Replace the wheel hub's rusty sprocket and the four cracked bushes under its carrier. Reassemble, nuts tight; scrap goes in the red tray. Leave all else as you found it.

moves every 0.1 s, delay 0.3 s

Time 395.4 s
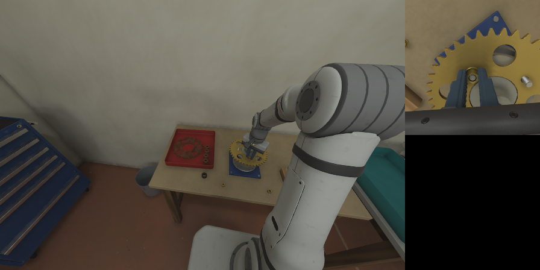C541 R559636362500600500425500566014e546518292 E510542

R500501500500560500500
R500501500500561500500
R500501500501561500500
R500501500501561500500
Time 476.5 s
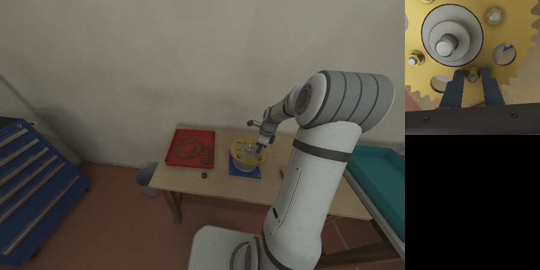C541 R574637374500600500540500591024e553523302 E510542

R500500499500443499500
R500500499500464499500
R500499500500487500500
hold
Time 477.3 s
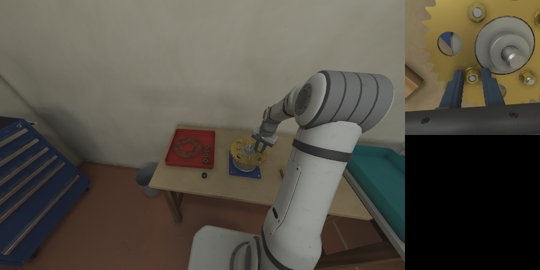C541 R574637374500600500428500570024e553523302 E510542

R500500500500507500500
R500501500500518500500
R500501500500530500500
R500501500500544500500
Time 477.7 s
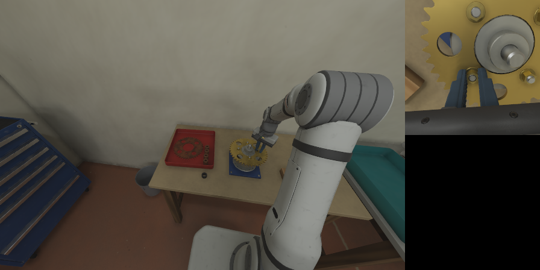C541 R574637374500600500431500572014e553523302 E510542

R500501500500555500500
R500501500500560500500
R500501500500561500500
R500501500501561500500
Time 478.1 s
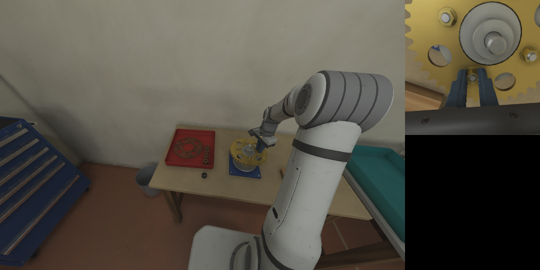C541 R574637374500600500465500594014e553523302 E510542

R500501500501561500500
R500501500500560500500
R500501500500560501500
R500501500501561500500
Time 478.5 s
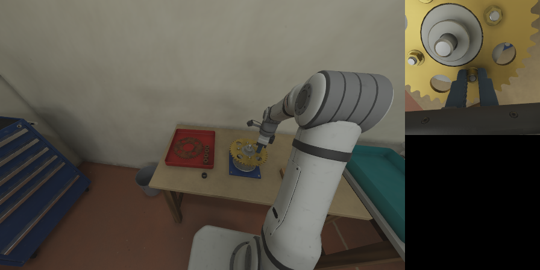C541 R574637374500600500551500586014e553523302 E510542

R500501500501561500500
R500501500500561500500
R500501500500561501500
R500501500501560500500
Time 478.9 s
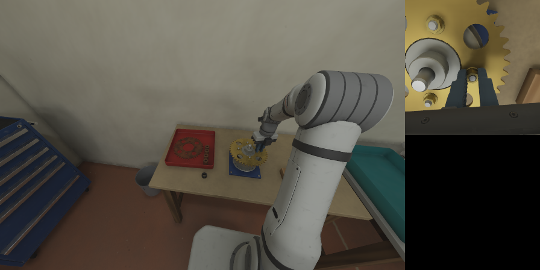C541 R574637374500600500600500503014e553523302 E510542

R500501500501560500500
R500501500501561500500
R500501500500561501500
R500501500500561501500
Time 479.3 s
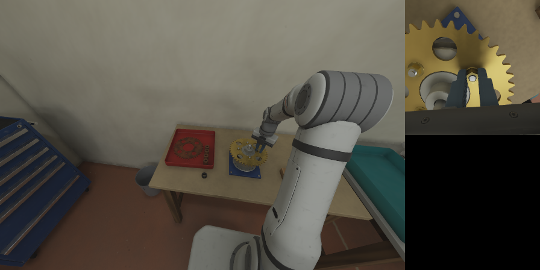C541 R574637374500600500565500424014e553523302 E510542

R500501500501561500500
R500501500501560500500
R500501500500560500500
R500501500500561500500
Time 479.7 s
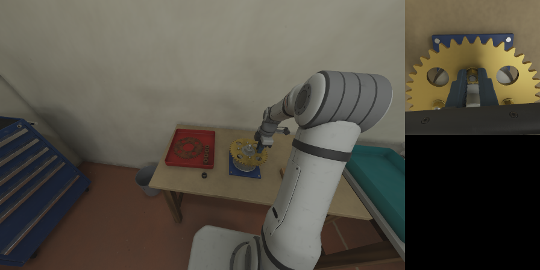C541 R574637374500600500481500402014e553523303 E510542

R500501500501557500500
R500501500501536500500
R500501500500513500500
R500501500500502500500
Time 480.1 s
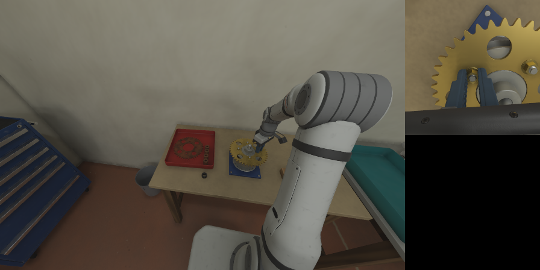C541 R574637374500600500417500444014e553524303 E510542

hold
R500501500500500500510
R500501500500499500500
R500501500500498500500
R499501500500496500500
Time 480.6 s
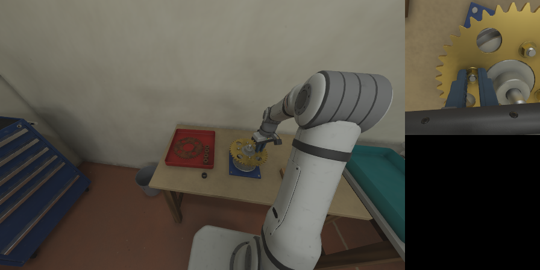C541 R574637374500600500404500473014e553523303 E510542

R499500500500493500500
R500499500500483500500
R500498500500470500500
R500499500500456500500
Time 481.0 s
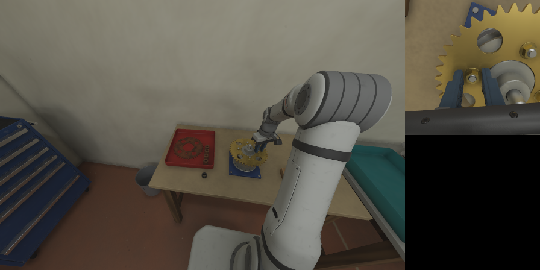C541 R574638374500600500404500472024e553524303 E510542

R500500499500445500500
R500500499500440500500
R500499500500440500500
R500499500500440500500
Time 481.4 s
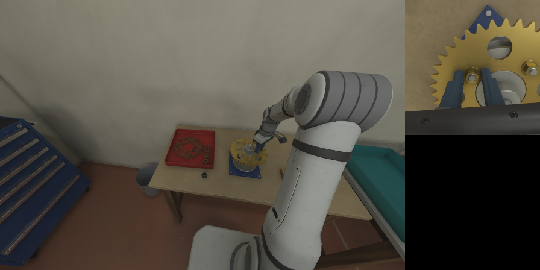C541 R574637374500600500425500434024e553523302 E510542

R500500500500439500500
R500500500500439500500
R500500500500439499500
R501500500500440499500
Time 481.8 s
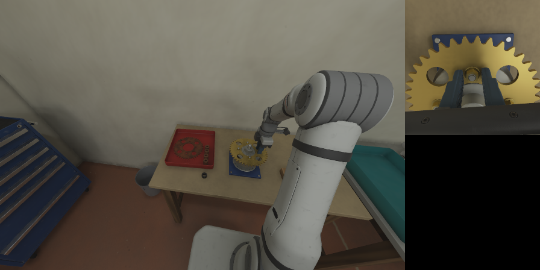C541 R574637374500600500503500400024e553523302 E510542

R500500500499440500500
R500500500499439500500
R500500500500439500500
R500499500500440500500
